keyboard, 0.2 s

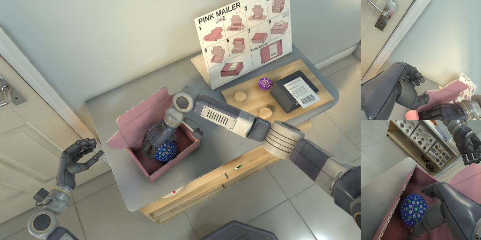R -107 877 343, 0 100 0, -84 0 -54, 96, tips 15 -11 123, 21 105 124, 4 105 125, -13 106 122, -28 104 102. L -298 733 288, 78 17 60, 61 1 -79, 29, tips 15 -25 125, 21 -69 126, 4 -69 125, -13 -70 121, -28 -72 109. Base. Camera 915, -5 89 46, 100 6 0

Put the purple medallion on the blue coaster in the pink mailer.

R> d2 r36 w2 x13 thumb 0 11 1 index 0 -12 1 middle 0 -12 0 ring 0 -12 0 little 1 -8 4
